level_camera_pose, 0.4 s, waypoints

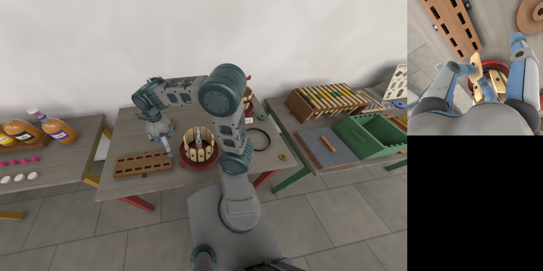R -202 566 387, -1 100 1, 88 0 47, 6, tips 0 -11 157, 99 0 155, 0 14 157, -98 0 156. Base. Head -12 54. Camera 760, 0 81 59, 100 0 0
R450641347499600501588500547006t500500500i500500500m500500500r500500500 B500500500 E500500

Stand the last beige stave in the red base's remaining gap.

R470641350500600500598500521000t500514492i499500500m500478487r501500500
